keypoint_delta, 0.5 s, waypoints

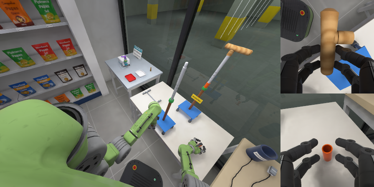R 524 916 206, 82 50 29, 33 0 -94, 33, tips 19 -25 146, 18 24 146, -18 24 146, -18 -24 146. L 94 779 333, 0 100 0, 8 0 100, 23, tips 19 20 145, 18 -19 146, -18 -19 146, -18 19 146. Base. Camera 1680, 0 75 66, 100 0 0

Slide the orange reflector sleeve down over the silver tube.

R519511506497501503500501495t500499501i500502501m500501501r500498501 L500500500499500486502500514t500469484i500542473m500542474r500457473 B500500500
